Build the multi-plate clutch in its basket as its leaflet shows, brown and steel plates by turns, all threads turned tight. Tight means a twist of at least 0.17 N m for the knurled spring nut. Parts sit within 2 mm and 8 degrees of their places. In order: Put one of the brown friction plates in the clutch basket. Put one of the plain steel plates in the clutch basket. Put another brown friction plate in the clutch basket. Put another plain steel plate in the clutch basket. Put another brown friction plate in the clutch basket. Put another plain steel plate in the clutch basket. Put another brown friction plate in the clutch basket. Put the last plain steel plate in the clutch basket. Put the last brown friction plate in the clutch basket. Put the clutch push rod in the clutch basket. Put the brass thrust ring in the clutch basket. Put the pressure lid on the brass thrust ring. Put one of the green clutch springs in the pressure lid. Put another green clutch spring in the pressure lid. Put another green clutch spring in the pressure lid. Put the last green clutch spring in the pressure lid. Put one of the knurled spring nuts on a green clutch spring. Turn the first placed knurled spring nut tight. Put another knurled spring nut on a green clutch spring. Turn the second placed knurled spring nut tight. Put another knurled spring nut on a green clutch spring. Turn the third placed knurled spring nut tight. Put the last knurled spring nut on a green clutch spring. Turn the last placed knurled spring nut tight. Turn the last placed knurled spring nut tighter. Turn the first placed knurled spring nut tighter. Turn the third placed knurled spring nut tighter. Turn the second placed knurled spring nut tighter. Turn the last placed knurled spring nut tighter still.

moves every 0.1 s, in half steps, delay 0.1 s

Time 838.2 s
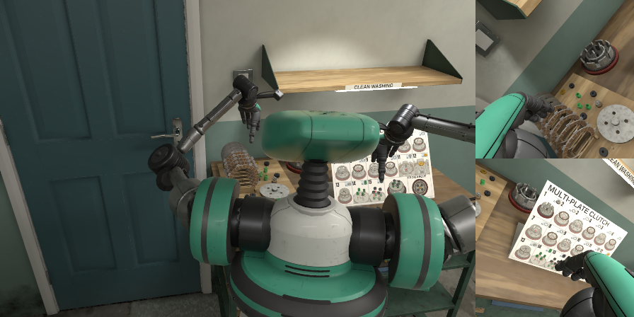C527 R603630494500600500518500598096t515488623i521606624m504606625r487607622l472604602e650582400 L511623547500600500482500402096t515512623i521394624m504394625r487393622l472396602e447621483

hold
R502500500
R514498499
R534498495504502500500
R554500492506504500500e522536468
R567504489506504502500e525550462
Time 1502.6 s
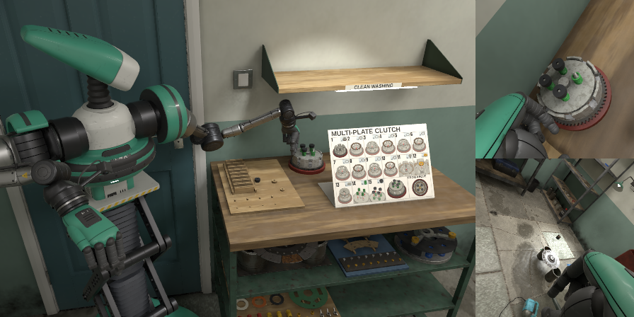C527 R433630388511599492579486440004t515532625i516561626m507543574r490540566l479539559e323594406 L558672609501597477461479410018t515476624i516430625m506456574r490460566l479461559e469647594

L443524463497568486500e404536505
L444526464497568486500
L444526464498568487500
L446524465498568487500
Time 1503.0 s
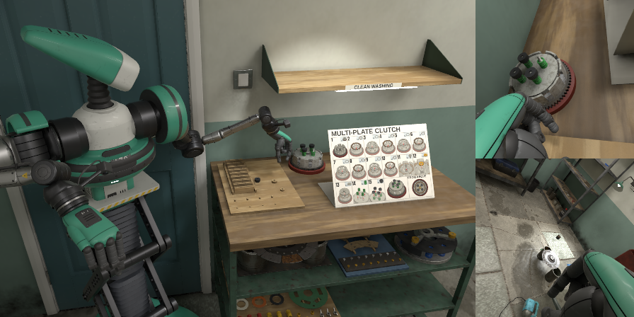C527 R433630388511599492579486440004t515532625i516561626m507543574r490540566l479539559e323595406 L547676602499597476425484436021t515479624i516429625m506456574r490460566l479461560e449655595

L452520471499568490500
L458516477501570491500
L465510481503570490500
L470506484506568490500
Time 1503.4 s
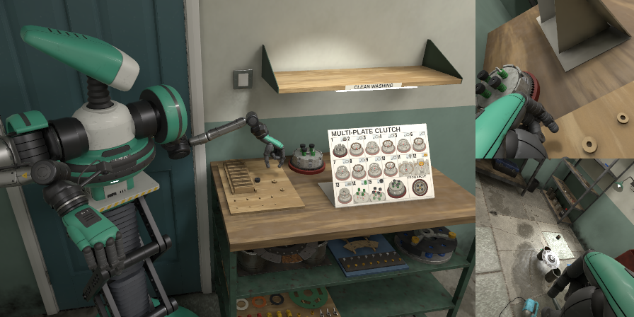C527 R433630388511599492579486440004t515532625i516561626m507543574r490540566l479539559e323594406 L536681595495598479401492486021t515479625i516429625m506456574r490460566l479461560e435657595

L471504487506568490500
L471504487507570492500
L471504487507570492500
L471504487508568491500
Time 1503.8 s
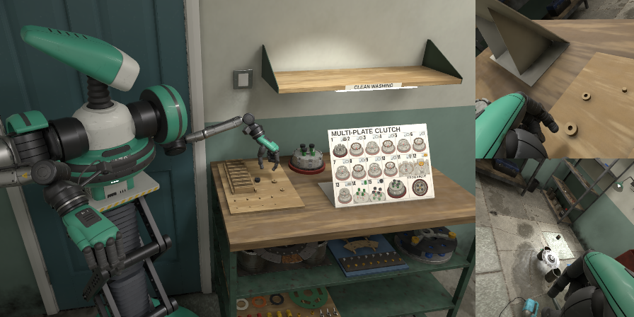C527 R433630388511599492579486440004t515532625i516561626m507543574r490540566l479539559e323594406 L529682593493599487406498535021t515479625i516429625m506456574r490460566l479461560e430654597

L469504489508568491500
L469504489508568491500
L471502487507566492500
L472502488507562492500
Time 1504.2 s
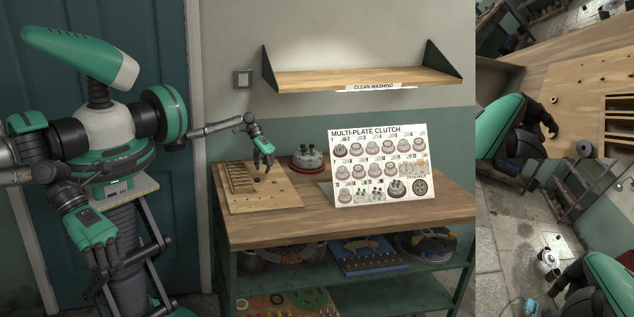C527 R433630388511599492579486440004t515532625i516561626m507543574r490540566l479539559e323594406 L523683590497600496434501575021t515479625i516429625m506456574r490460566l479461560e430651600

L477502491506548494500
L485502493502532497500
L493500496501516498500
L498500499
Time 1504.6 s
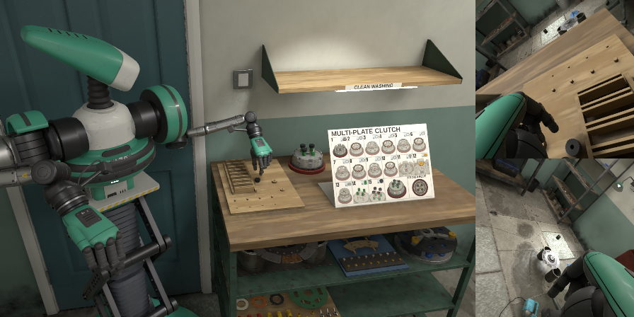C527 R433630388511599492579486440004t515532625i516561626m507543574r490540566l479539559e323594406 L519683589500600500460500591021t515479625i516429625m506456574r490460566l479461560e431649601

hold
hold
L500514500
L501528498
L501536498
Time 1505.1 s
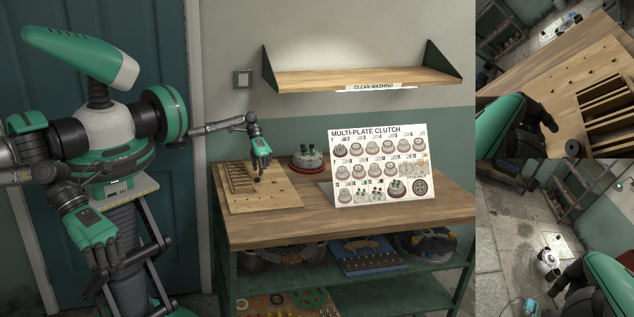C527 R433630388511599492579486440004t515532625i516561626m507543574r490540566l479539559e323594406 L519684589500600500460500592021t515479625i516429625m506456574r490460566l479461560e432649601

L500538500
L500530500
L500520500
hold
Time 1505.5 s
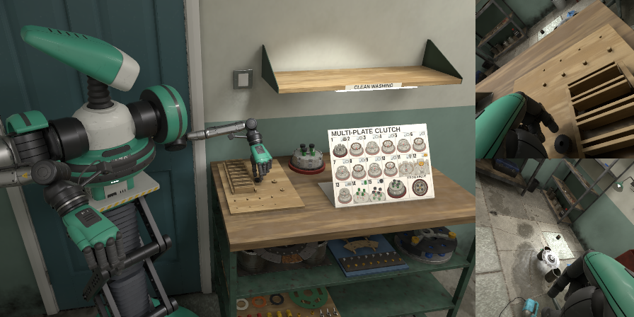C527 R433630388511599492579486440004t515532625i516561626m507543574r490540566l479539559e323594406 L519691588500600500460500592021t515479625i516429625m506456574r490460566l479461560e431651600

hold
L500500500
hold
Lt500496500i499501501
Lt500494500i499503501
Lt500494500i500504500
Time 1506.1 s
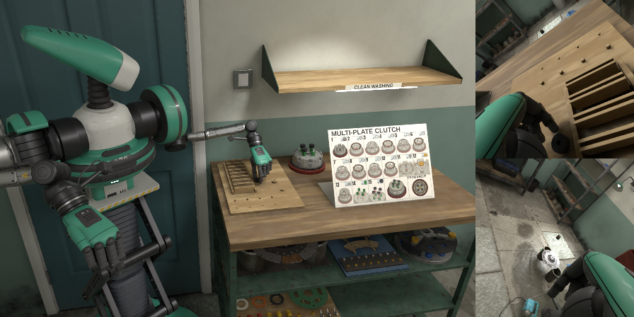C527 R433630388511599492579486440004t515532625i516561626m507543574r490540566l479539559e323594406 L519693588500600500460500592020t515478625i515429625m506456574r490460566l479461560e431651600

Lt500495500i500507500
Lt500495500i500507500
Lt500495500i500506500
Lt500498499i500504499
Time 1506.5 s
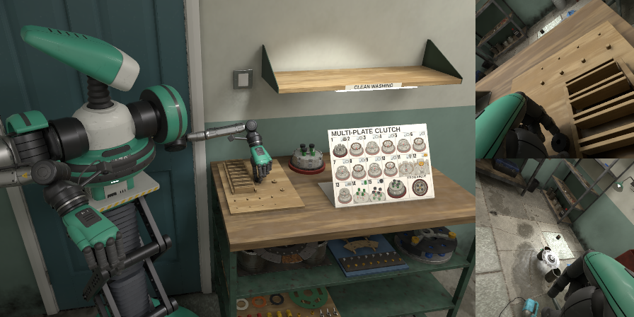C527 R433630388511599492579486440004t515532625i516561626m507543574r490540566l479539559e323594406 L519693588500600500460500592011t515471625i515434626m506457574r490460566l479461560e431651600

Lt500493497i501508497m500500498r500500499l500500498
Lt501488496i502512496m500500497r500500497
Lt501486496i502512496m500500497l501500497
Li502512496m500500497r500500497
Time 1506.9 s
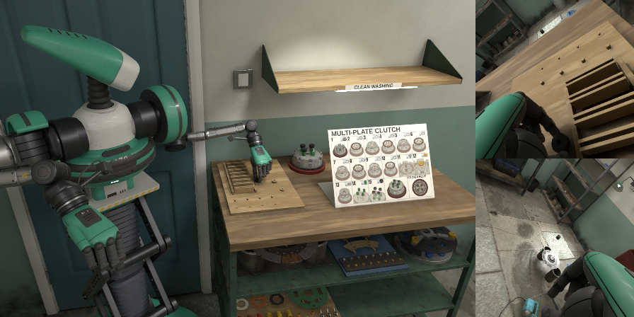C527 R433630388511599492579486440004t515532625i516561626m507543574r490540566l479539559e323594406 L519693588500600500460500592010t515471624i515436625m506456573r490460565l479461559e431651600

Lm500500497r500500497l501499497
Lm500500497r500500497
Lm500500497r500500497l500500498
Lm500500497r500499497l500500498
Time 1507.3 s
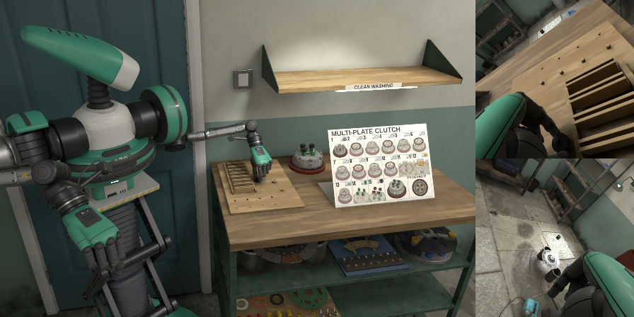C527 R433630388511599492579486440004t515532625i516561626m507543574r490540566l479539559e323594406 L519693588500600500460500592009t515470624i515437625m506456569r490460561l479460555e431651600

L500498500
L500490500m500500497r500499498l500499498
L500478500
L503460502500498500500
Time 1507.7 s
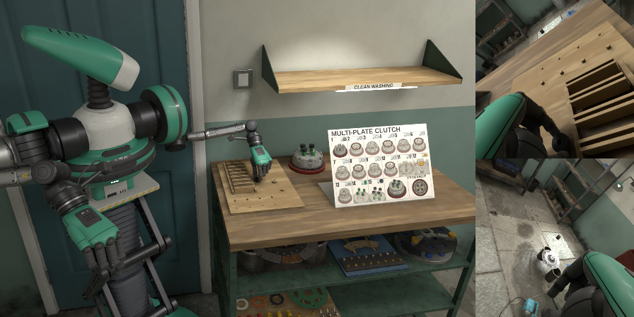C527 R433630388511599492579486440004t515532625i516561626m507543574r490540566l479539559e323594406 L519692588500600500460500592009t515470624i515437625m506456566r490459558l479460553e431651600

L510446506498492499500m500499498r499499499l500499499
L535442519497476493500
L560448532496460491500
L584458543494444487500t502486496i502513496r500498499
